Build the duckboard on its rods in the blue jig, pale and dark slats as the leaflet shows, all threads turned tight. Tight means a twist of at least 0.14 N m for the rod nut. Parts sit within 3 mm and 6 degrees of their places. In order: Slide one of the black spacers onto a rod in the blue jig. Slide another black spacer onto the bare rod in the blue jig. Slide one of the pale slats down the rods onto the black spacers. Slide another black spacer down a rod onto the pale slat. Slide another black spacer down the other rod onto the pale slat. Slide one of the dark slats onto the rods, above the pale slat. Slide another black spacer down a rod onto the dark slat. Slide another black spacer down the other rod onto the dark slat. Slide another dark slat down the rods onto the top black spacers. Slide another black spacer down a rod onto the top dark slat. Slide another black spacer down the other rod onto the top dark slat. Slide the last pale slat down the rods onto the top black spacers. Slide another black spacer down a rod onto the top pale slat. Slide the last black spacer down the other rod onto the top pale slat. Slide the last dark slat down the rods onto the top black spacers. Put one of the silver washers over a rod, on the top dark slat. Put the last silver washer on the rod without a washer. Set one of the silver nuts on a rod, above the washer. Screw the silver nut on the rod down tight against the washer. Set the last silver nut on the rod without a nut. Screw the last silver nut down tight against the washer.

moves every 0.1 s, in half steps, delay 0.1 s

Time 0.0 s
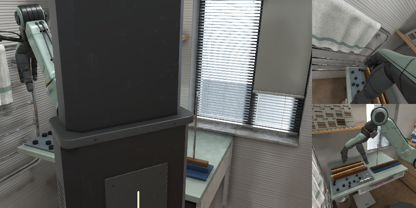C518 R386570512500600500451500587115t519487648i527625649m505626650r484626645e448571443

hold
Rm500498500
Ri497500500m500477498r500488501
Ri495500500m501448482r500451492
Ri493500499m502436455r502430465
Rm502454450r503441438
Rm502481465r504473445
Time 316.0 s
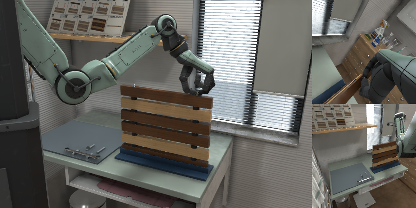C518 R536577503500600500600500498002t518540629i524569632m508554576r487552567e439557459

Rt500496500i500503500
Rt501494500i499508499m500499503r500499503
Rt503496500i499509499m500499507r500498506
Rt503499500i499505499m500500507r500499506
Rt503501500i500500499m500500507r500499507
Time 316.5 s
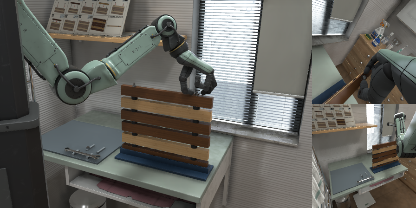C518 R536577503500600500600500498012t520535629i523578631m508553582r487550572e439557459

Ri500498500m500499506r500499506
Rm500499505r500498505
Rm500499503r500499503
Rm500500502
hold
R500496500500490500500
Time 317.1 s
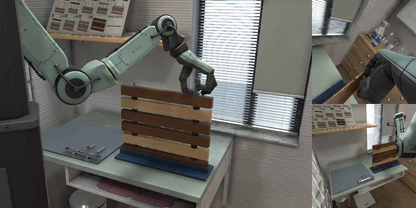C518 R536577503500600500600500498009t522536629i523577631m508552589r487549579e439557459

R500490500500478500500
R499488499500470500500
R499486499501464499500
R501484499501462499500
R500484500500462500500
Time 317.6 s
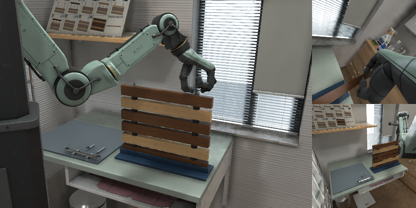C518 R535575503500600500598500520009t522536629i523577631m508552589r487549579e439557456

R500484500500464500500
R500484500501464501500
R500486500501462501500
R499486499500462500500t500499500i500501500
R490484504500466500500
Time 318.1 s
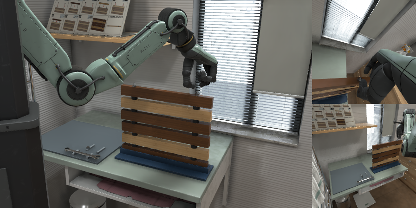C518 R536570503500600500582500557009t522536629i523577631m508552589r487549579e445555453

R475482515501470501500
R448478529501470501500
R423472543500472500500
R407478550500478500500
R403486551500484503500
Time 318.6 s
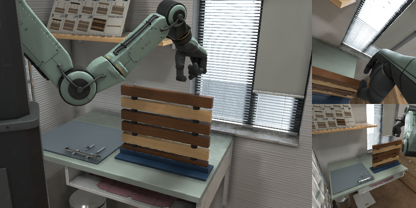C518 R522564510501600500563499578011t522535629i523578631m508552589r487549579e441557455

R400498548500492503500
R402508547500500503500
R400516545501508501500
R399518544500512500500
R400520542499512501500
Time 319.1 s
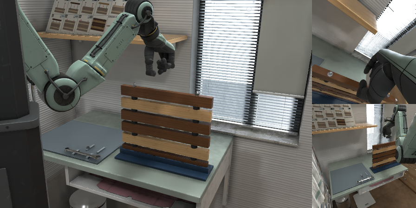C518 R495566524501600500562499578011t522535629i523578631m508552589r487549579e425563457

R402520544500512503500
R403522543501512501500
R403524543500510500500
R406526540500510500500
R411532536501512501500
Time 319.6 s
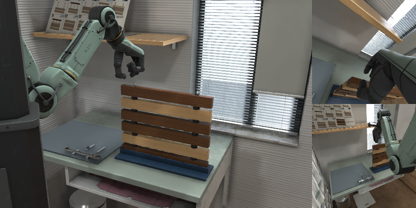C518 R468572536501600500570499571011t522535629i523578631m508552589r487549579e409568456

R418542529501512501500
R424550524499510501500
R433560518499508501500
R440570512501508501500
R447578505501510501500
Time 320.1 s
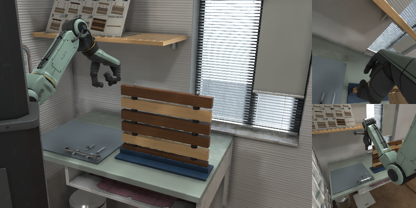C518 R447585543501600499578500563011t522535629i523578631m508552589r487549579e399570450

R456586500501508501500
R465594494501508501500
R471600489500508500500
R475604485501506499500
R478606485503506500500
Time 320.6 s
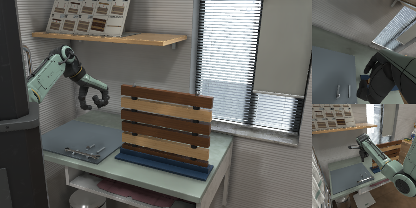C518 R436611542500600499583500557011t522535629i523578631m508552589r487549579e394572439

R479604484501508501500
R479600484500506500500
R485582487501504499500
R489556491501504499500
R493530493
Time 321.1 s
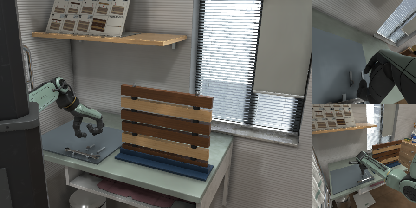C518 R431637538501600500586500552011t522535629i523578631m508552589r487549579e393572434

R497510497
R500500500501500501500
hold
R500502500
R495516510
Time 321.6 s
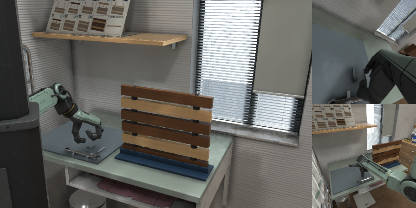C518 R431639538500600500586500551011t522535629i523578631m508552589r487549579e393572434

R491530517499500501500
R491530514
R494522508t500502500i500498500
R499518501t500505500i500495500
R501516499i501494500
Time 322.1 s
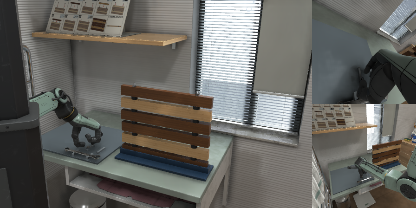C518 R429646541500600500586500551009t522536629i523577631m508552589r487549579e393572438

R501510499i501494500
Ri501494500
Rt500501500i500494500
Rt500502500i500494500
Rt500504500i501494500
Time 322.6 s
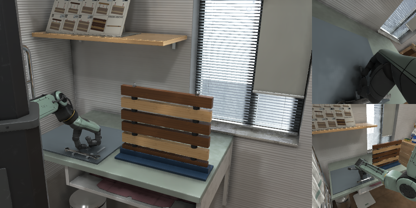C518 R429648540500600500586500551001t522540629i524568631m508552589r487549579e393572438

R500500500t500501499i500498498
Rt501504497i501497496m500500496r500500497
hold
Rt501506498i501495498m500500496r500500496
Rm500500496r500500497
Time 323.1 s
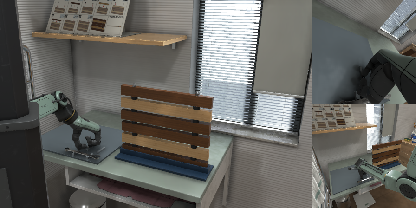C518 R429648540500600500586500551000t522540629i525567630m508553586r487549577e393572438

Rt500505498m500500496r500500497
R500494500m500500496r500500497
R500486500m500500496r500501497
R500478500
R500468500m500501497r500501498
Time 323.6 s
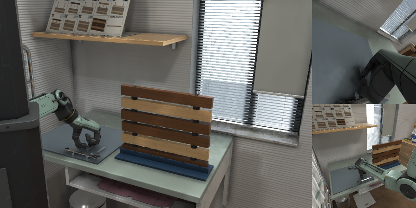C518 R429646540500600500586500551000t522540629i525567632m508553580r487550572e393572437

R504444504500496500500
R511420512500492500500r500501498
R520406522500486500500
R527404529500480500500
R533404530500478500500
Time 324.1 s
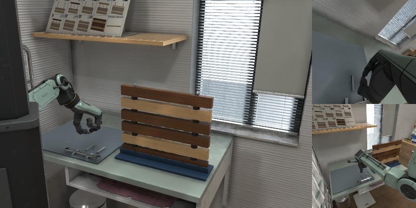C518 R433626544500600501581500558001t522540629i525567632m508554577r487551569e394572439

R534404528500478500500
R539404521499476501500
R545404513499476501500
R551408502499476499500
R555410495499476499500
